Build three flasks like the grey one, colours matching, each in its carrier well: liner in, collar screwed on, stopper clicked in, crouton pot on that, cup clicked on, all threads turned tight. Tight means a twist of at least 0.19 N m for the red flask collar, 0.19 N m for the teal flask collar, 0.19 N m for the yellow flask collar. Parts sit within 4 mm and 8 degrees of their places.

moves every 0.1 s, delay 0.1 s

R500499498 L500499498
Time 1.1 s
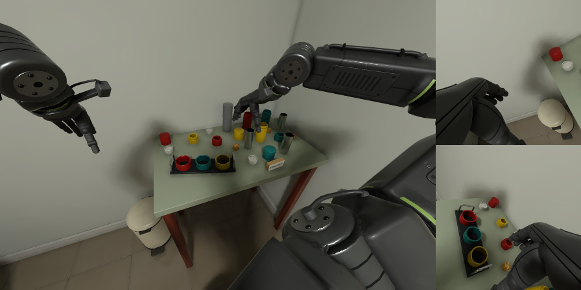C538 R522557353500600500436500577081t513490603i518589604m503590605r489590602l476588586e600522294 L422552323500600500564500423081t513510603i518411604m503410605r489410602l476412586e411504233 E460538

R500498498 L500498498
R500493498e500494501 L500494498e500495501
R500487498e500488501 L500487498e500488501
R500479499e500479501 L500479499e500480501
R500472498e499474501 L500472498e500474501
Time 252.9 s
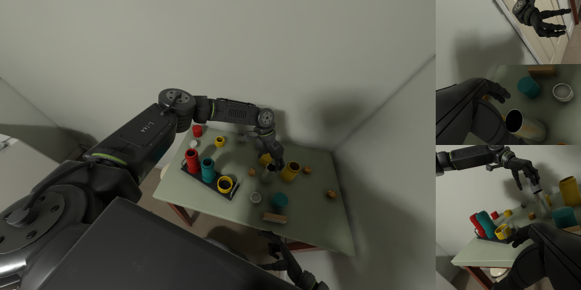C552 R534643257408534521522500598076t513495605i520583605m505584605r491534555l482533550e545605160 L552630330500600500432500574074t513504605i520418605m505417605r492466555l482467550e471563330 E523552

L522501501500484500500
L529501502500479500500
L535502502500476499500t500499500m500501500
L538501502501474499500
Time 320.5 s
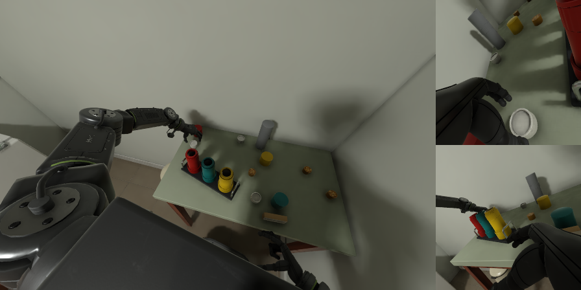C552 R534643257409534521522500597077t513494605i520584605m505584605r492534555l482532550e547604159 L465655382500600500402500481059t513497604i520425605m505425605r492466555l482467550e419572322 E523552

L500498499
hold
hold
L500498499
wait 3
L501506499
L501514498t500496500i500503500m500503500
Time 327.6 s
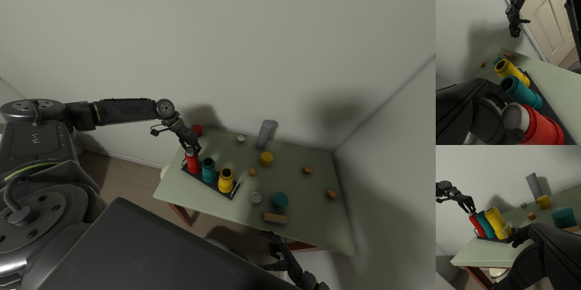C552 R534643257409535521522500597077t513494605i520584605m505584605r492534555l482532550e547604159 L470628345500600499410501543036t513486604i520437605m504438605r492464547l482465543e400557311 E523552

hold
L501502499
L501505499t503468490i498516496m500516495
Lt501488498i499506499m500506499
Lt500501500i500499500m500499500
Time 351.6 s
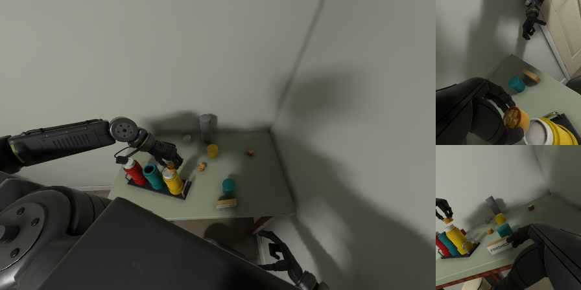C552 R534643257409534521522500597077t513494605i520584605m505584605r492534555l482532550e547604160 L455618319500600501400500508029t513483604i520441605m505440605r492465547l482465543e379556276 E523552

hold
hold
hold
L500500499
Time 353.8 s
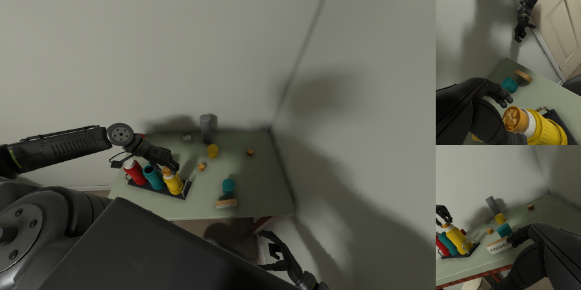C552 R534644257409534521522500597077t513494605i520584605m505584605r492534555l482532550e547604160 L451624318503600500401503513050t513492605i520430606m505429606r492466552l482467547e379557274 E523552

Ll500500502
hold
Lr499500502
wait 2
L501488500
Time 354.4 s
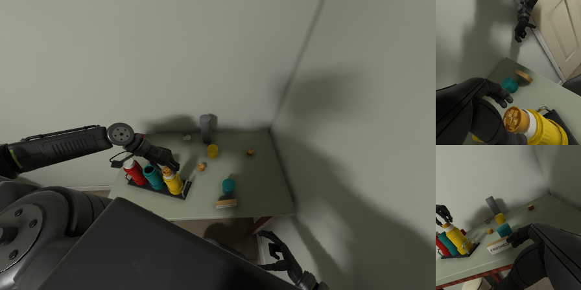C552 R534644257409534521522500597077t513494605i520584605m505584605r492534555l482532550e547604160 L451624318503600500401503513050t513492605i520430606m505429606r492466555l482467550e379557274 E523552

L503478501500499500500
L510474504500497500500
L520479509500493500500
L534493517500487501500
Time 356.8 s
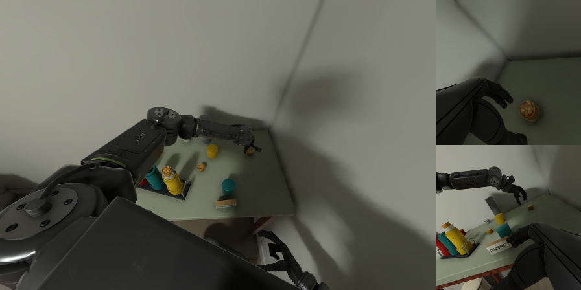C552 R534643257409534521523500597077t513494605i520584605m505584605r492534555l482532550e546604159 L540652366500600499452499412050t513492605i520430606m505430606r491466556l482467550e461578328 E523552

hold
hold
hold
hold
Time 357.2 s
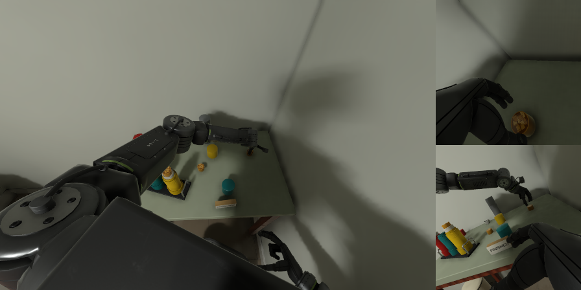C552 R534643257409534521522500597077t513494605i520584605m505584605r492534555l482532550e546604159 L545656368500600500458500409050t513492605i520430606m505430606r491466556l482467550e469581325 E523552

hold
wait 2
L498499500
hold
hold
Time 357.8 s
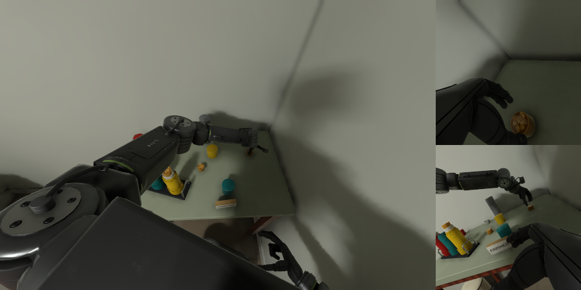C552 R534643257408534521522500597077t513494605i520584605m505584605r492534555l482532550e546604159 L545657368500600500458500409050t513492605i520430606m505430606r491466556l482467550e469582325 E523552

hold
hold
L498507499
L498515499t500497500i500502500m500503500
L498521499t500495500i500505500m500505500
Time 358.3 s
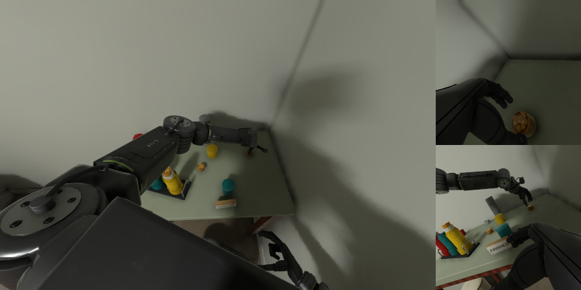C552 R534643257408534521522500597077t513494605i520584605m505584605r492534555l482532550e546604159 L545657368500600500458500409050t513492605i520430606m505430606r491466556l482467550e469582325 E523552

L498521499m500506500e510509494
L498515499t500496500i500505500m500506500
Lt500496500i500505500m500506500
L499503499500501500500t500496500i500506500m500506500
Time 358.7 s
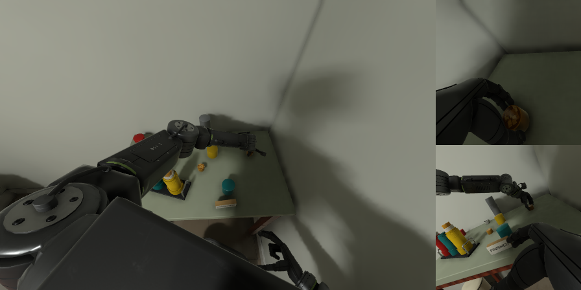C552 R534643257408534521522500597077t513494605i520584605m505584605r492534555l482532550e546604159 L544663368500600500458500409038t513487605i520435606m505437606r491466556l482467550e471585323 E523552

Lt500496500i500506500m500506500
Lt500496500i500506500
Lt500501500i500506500m500501499
Lt500495499i499502499m500503498
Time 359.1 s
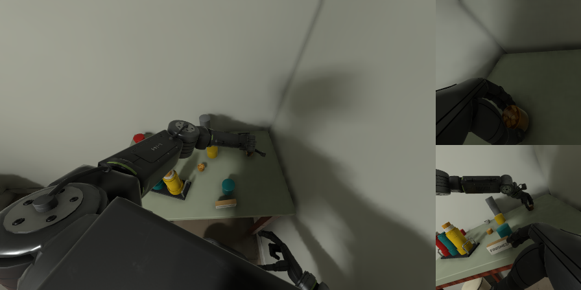C552 R534643257408534521522500597077t513494605i520584605m505584605r492534555l482532550e546604159 L544664368500600500457500410032t513485605i520441606m505441606r491466556l482467550e471585323 E523552

Lt501490498i499503499m500505498r500500498l500500499
Lt501484497i499504498m500506498l500500498
Lt501486497i499506498r500500497l501500498
L499498499m500507498l501500498
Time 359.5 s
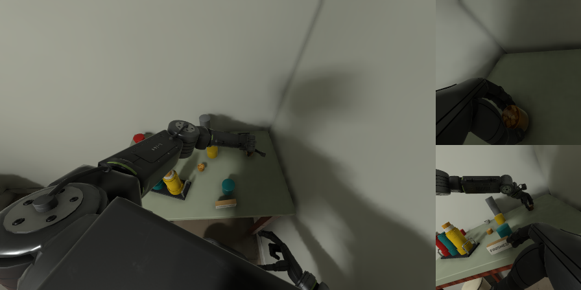C552 R534643257408534521522500597077t513494605i520584605m505584605r492534555l482532550e546604159 L544664368500600500457500410030t513484604i520442605m506442605r491466554l482467549e471585323 E523552

L498488498t501487498r500500498l501500498
L496476496500501500500r500500498
L489461489500505500500
L482450481500509500500i499506499r500500498l500500498
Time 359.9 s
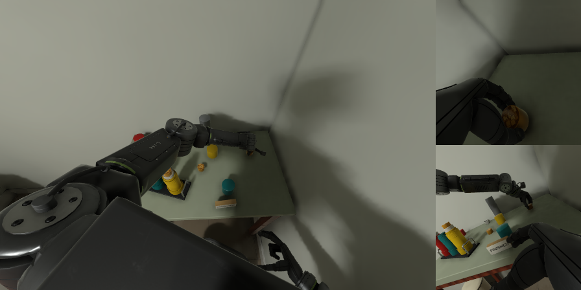C552 R534643257408534521522500597077t513494605i520584605m505584605r492534555l482532550e546604159 L544660368500600500457500410030t513484604i520442605m506442605r492466551l483467547e470584324 E523552

L472445472500513500500e445466519
L465445465500516500500e439465515
L461448461499518500500r500499498l500499498e437464510
L461452460499519500500e441466505
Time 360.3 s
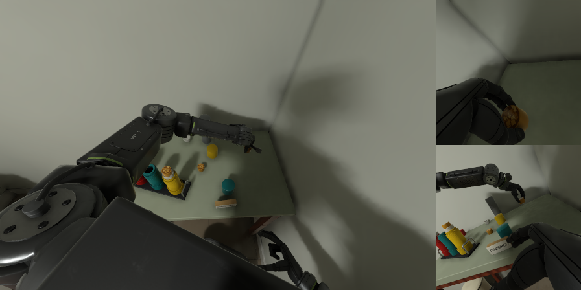C552 R534643256408534521522500597077t513494605i520584605m505584605r492534555l482532550e547604159 L536645360500600501446501416030t513484605i520442605m506442605r492467550l482467545e456575329 E523552

L466460465499517500500
L473469472499513500500
L483480482499508500500r500499499l500499499
hold
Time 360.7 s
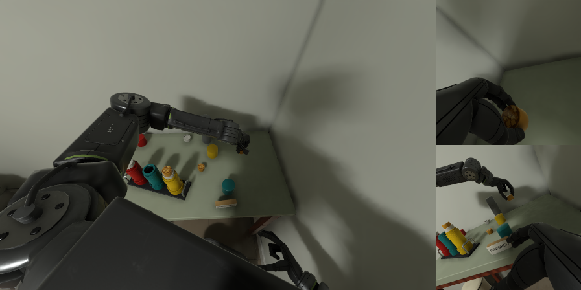C552 R534643257408534521522500597077t513494605i520584605m505584605r492534555l482532550e547604159 L527633350500600501432501426030t513484605i520442605m506442605r492466548l482466543e440566331 E523552

hold
hold
hold
hold
B500503503
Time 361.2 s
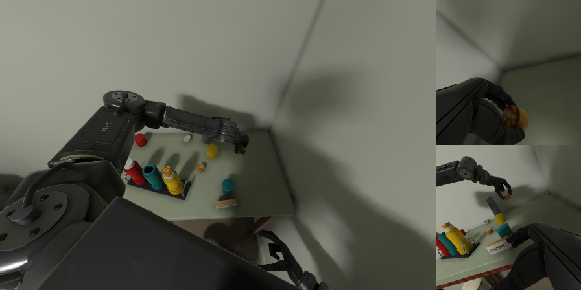C552 R534644257408534521522500597077t513494605i520584605m505584605r492534555l482532550e547604159 L525631349500600500431500428030t513484605i520442605m506442605r492465547l482465543e436564330 E523552

B500513513
L499500499 B499527527
B498542541
B498552551
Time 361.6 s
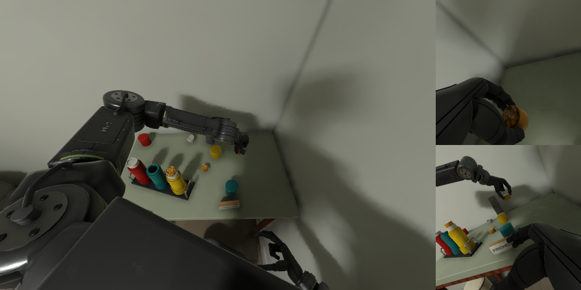C552 R533644257408534521522500597077t513494605i520584605m505584605r492534555l482532550e544604160 L524631349500600500431500428030t513484605i520442605m506442605r492465547l482465543e433564331 E523552

B498558556
B497559558
B497555555
B497548548
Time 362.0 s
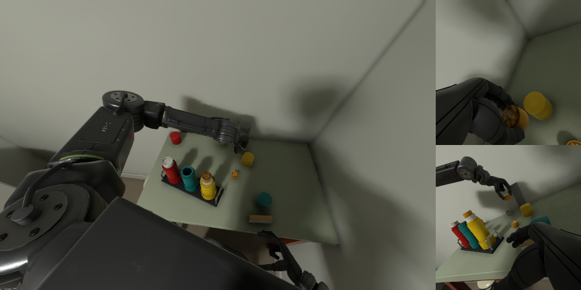C552 R534643256409535521522500597077t513494605i520584605m505584605r492534555l482532550e547604158 L525632348501600500431500428030t513484605i520442605m506442605r492465547l482465543e437564329 E523552

B498537537
B499523523
hold
hold
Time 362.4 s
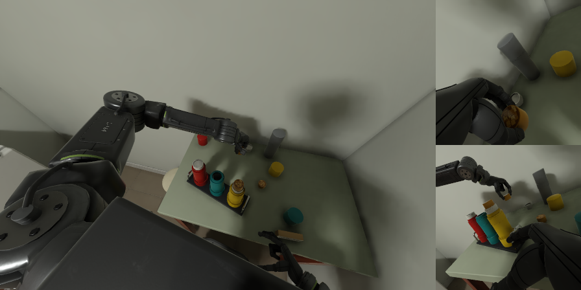C552 R535643256409535521522500597077t513494605i520584605m505584605r492534555l482532550e549604158 L526631348501600500431501428030t513484605i520442605m506442605r492465547l482465543e439564330 E523552

hold
hold
L496499500500500500500
hold
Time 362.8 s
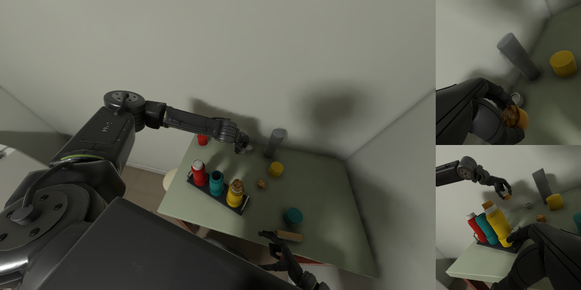C552 R534644257408534521522500597077t513494605i520584605m505584605r492534555l482532550e545604160 L525631349500600500431500428030t513484605i520442605m506442605r492465547l482465543e435564331 E523552

hold
hold
hold
hold
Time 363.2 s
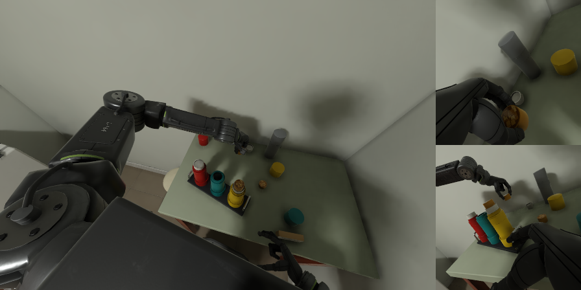C552 R534643257409534521523500597077t513494605i520584605m505584605r492534555l482532550e547604159 L525631349500600500431500428030t513484605i520442605m506442605r492465547l482465543e437564330 E523552

hold
Lt500487497i500506499m499506499r500499499
hold
hold
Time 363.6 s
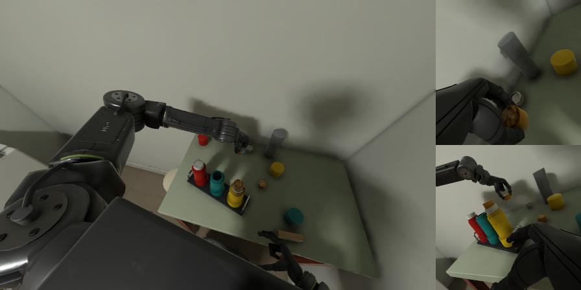C552 R534644257409534521522500597077t513494605i520584605m505584605r492534555l482532550e547604159 L525631349500600500431500428030t513484604i520442605m506442605r492465547l482465543e437564330 E523552

L495492497500503500500
L489486494500507500500
L477483489500513500500
L467484484500519500500
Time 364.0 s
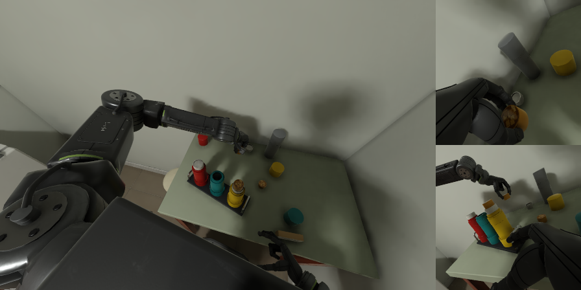C552 R534644257408534521522500597077t513494605i520584605m505584605r492534555l482532550e546604159 L524630348500600500429500429029t512483604i521442606m505441606r492464547l482465542e435563330 E523552

L459486481500523500500
L455488478500526500500
L453488478500527500500
L453488478500528500500
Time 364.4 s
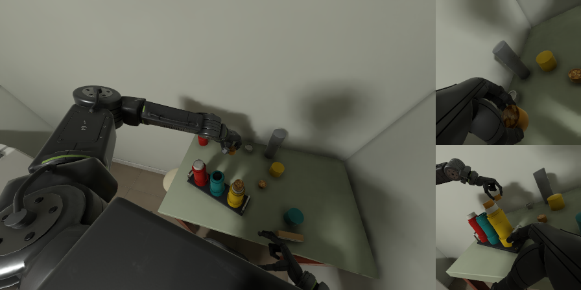C552 R534644257408534521522500597077t513494605i520584605m505584605r492534555l482532550e547604159 L514625344500600500416500446029t512483604i521442606m505442606r492464547l482465542e422558327 E523552

L453488478499528500500
L453488477499528500500
L453488477499528500500
L454488477500528500500t502488498m500507498
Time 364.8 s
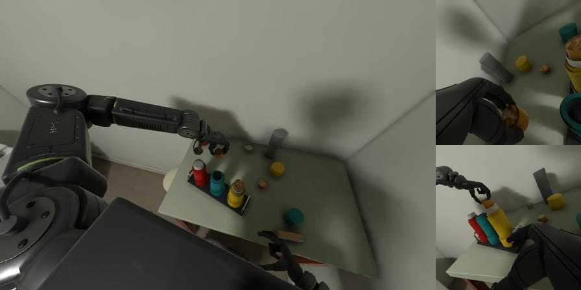C552 R534644257408534521522500597077t513494605i520584605m505584605r492534555l482532550e547604159 L499622337500600500404500472029t512483604i521442606m505442606r492464547l482465542e408553319 E523552

L456489478500527500500
L460491480500525500500
L468499484499520500500
L478506489499514500500
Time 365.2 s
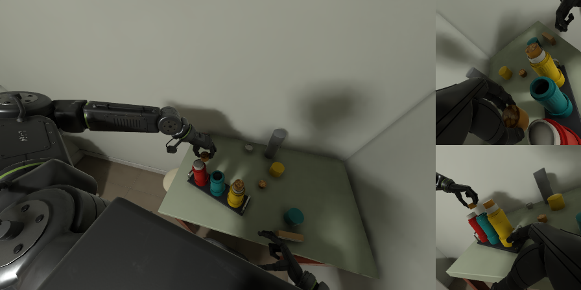C552 R534643257409534521522500597077t513494605i520584605m505584605r492534555l482532550e547604159 L486619331500600501400500500029t513484604i521442606m505442606r492464547l482465542e397552309 E523552

L487508493499508500500
hold
hold
hold
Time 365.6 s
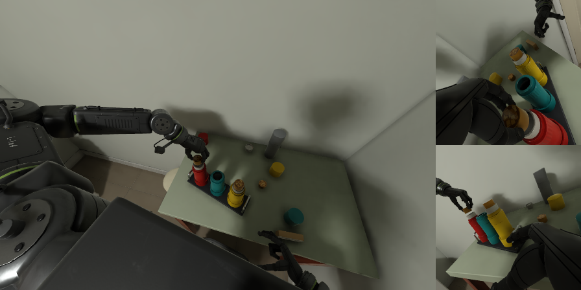C552 R534643257409534521522500597077t513494605i520584605m505584605r492534555l482532550e547604159 L480621329500600500401500512029t513484604i521442606m505442606r492464547l482465542e394553305 E523552

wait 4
L502500499
hold
hold
L501499499
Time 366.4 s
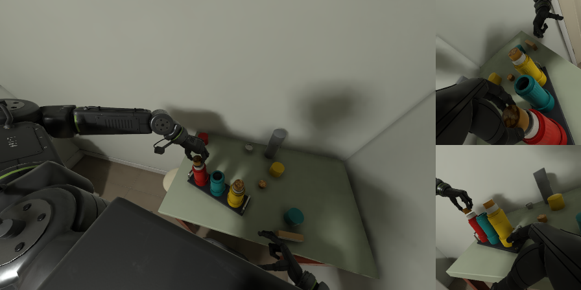C552 R534643257409534521522500597077t513494605i520584605m505584605r492534555l482532550e547604159 L480621328500600500401500512029t513484604i521442606m505442606r492464547l482465542e394553305 E523552

L501499499
hold
Li498507498
hold
L501500499501500499500
L501502499502500498500
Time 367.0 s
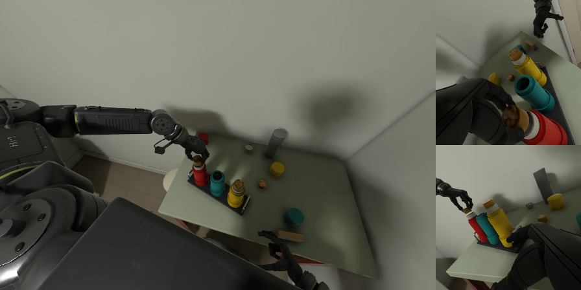C552 R534643257409534521522500597077t513494605i520584605m505584605r492534555l482532550e547604159 L480621328500600500401500512029t513484604i520442605m505442606r492464547l482465542e394553305 E523552

L500504499
L500506499502500497500
L500509499
L501510499t500490498i499505499m500505498
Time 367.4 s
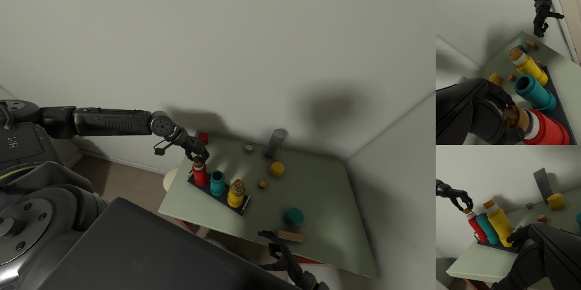C552 R534643257409534521522500597077t513494605i520584605m505584605r492534555l482532550e547604159 L480622329502600502401502512029t513484604i520442605m505442606r492464547l482465542e393553305 E523552

L501508499501501500500t500497500i500502500m500502500
Lt500501500i500499500m500499500
Lt500501500i500499500
Lt500501500i500498500m500498500
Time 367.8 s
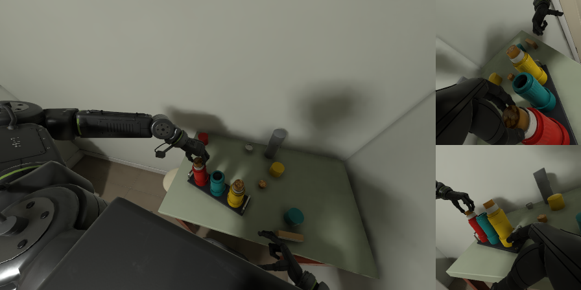C552 R534643257409534521522500597077t513494605i520584605m505584605r492534555l482532550e547604159 L480625329503600503401503513031t513485605i520441605m505442606r492464547l482465542e394554305 E523552

Lt500502500i500497500m500497500
Lt500506500i500493500m500493500r500501501l500500501
Lt500508500i500490500m500489499l501502502
Lt500505500r500500504l500501503
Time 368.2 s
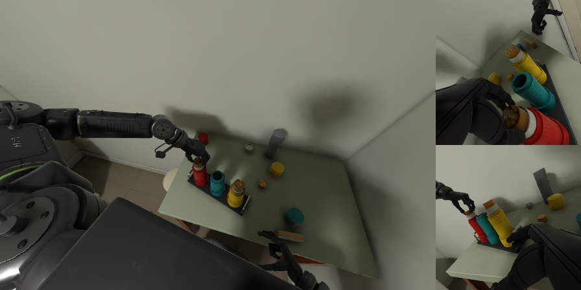C552 R534644257409534521522500597077t513494605i520584605m505584605r492534555l482532550e547604159 L480625329503600503401502513035t513487604i520438605m505439606r492464547l482465542e394554305 E523552

Lt500502500r500501504l501502504
Lr500501506l500501505
L500501502500499500500t500499500m501500500
L500504512500496500500r500500504e503497505
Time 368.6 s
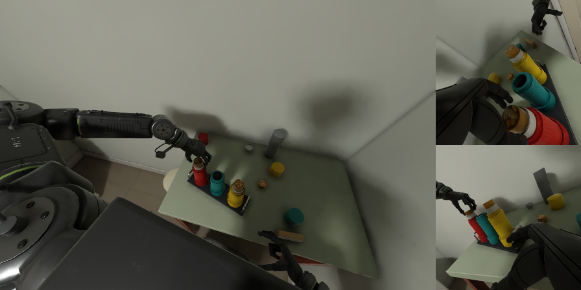C552 R534643257409534521522500597077t513494605i520584605m505584605r492534555l482532550e547604159 L480625328503600503401502513051t513493605i520430605m505429605r492465551l482467546e394554305 E523552

L500508525500492500500t500504500i500496500m500496500l500500501e508497510
L500513542500487500500t500510500i500490500m500490500r500500501
L500518556499484501500t500511500i500489500m500489500
L499521565499481501500
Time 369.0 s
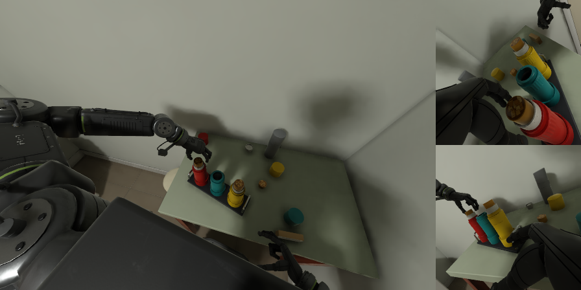C552 R534643257409534521522500597077t513494605i520584605m505584605r492534555l482532550e547604160 L480627334503600503400503507058t513496605i520425606m505425605r492466555l482468549e396554308 E523552

L499523570499479501500
L499523572500478501500
L499523572500478501500e533510526
L499523572500478501500
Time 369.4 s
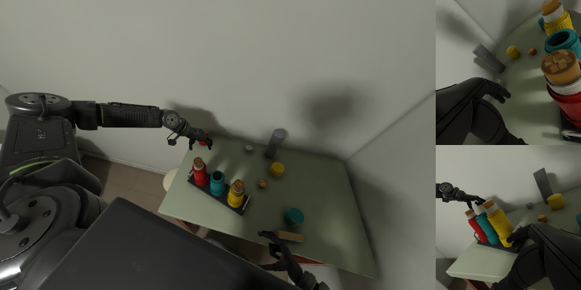C552 R534643257409535521523500597077t513494605i520584605m505584605r492534555l482532550e547604159 L480632352502600501401502489073t513504605i520418606m505418605r492466555l482468549e403555315 E523552

L499523571500478501500
L499523570500479501500
L499523564500481500500
L499524550500485500500
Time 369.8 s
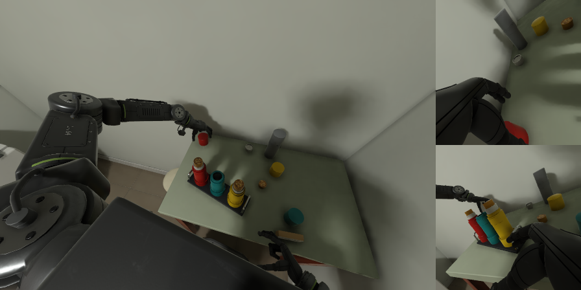C552 R534644257409535521523500597077t513494605i520584605m505584605r492534555l482532550e547604159 L479641376500600500406500465074t513504605i520418606m505418605r492466555l482468549e414560322 E523552

L499523533501489500500
hold
L500509506
L500503501
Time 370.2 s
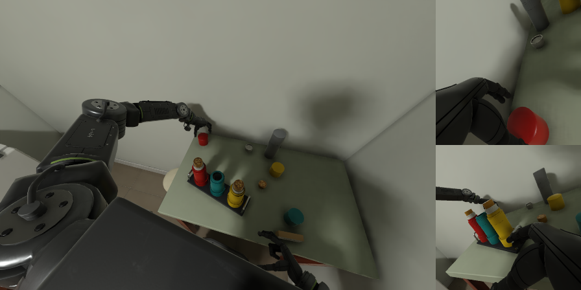C552 R534644256409534521523500597077t513494605i520584605m505584605r492534555l482532550e547604159 L479648389500600499412500453074t513504605i520418606m505418605r492466555l482468549e424568325 E523552

hold
hold
hold
L500505500
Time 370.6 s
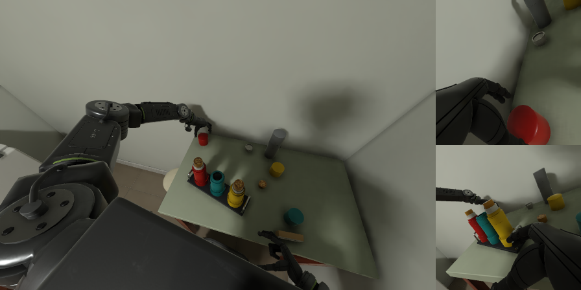C552 R534644257409534521522500597077t513494605i520584605m505584605r492534555l482532550e547604159 L479649390500600500412500452074t513504605i520418606m505418605r492466555l482468549e424568325 E523552

L499512500
L499520499
L500524499t500497500i499502500m500503500e512516500
L500524498t500495500i499504500m500505500
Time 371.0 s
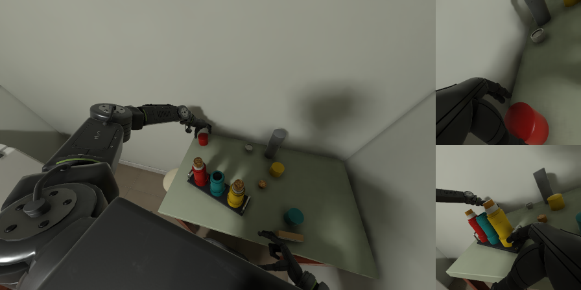C552 R534644257409534521522500597077t513494605i520584605m505584605r492534555l482532550e547604159 L479652390500600500412500452074t513504605i520418606m505418605r492466555l482468549e426571325 E523552

L500521499i500504500
Lt500496500i500504500m500505500
L500507499500501500500t500495500i500504500m500505500
Li500504500m500505500
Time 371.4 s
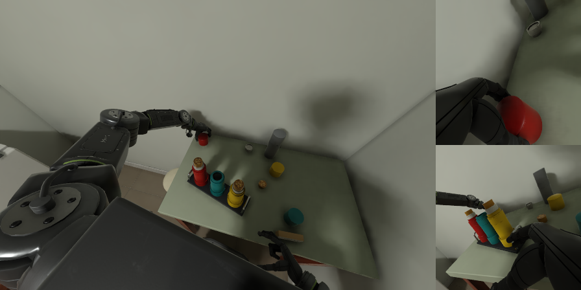C552 R534644257409534521522500597077t513494605i520584605m505584605r492534555l482532550e547604159 L479659390500600500412500452062t513498605i520423606m505424605r492466555l482468549e429575325 E523552

Lt500495500i500504500m500505500
Lt500496500i500504500m500505500
Lt500501500i500504500m500500499
Lt500497500i500501500m500501500
Lt500489500i500503500m500504500r500500499l501499499
Lt501481499i500506500m500508499r500500497l501499498
